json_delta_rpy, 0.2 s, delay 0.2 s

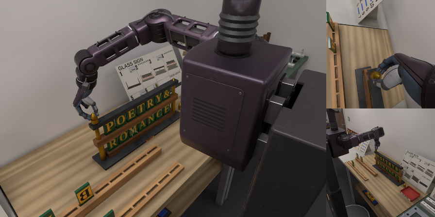R 514 34 245, -33 -23 -91, 75 52 -41, 19, tips 13 24 104, 20 54 106, 5 56 106, -8 35 47, -18 34 43. Base. Camera -86 394 729, 50 -65 -58, -80 -60 -1

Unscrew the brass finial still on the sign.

{"arm": {"position": {"x": -0.8, "y": 1.0, "z": 0.0}, "rotation": {"roll": 0.5, "pitch": 0.2, "yaw": 23.1}, "grip": 0.05}}
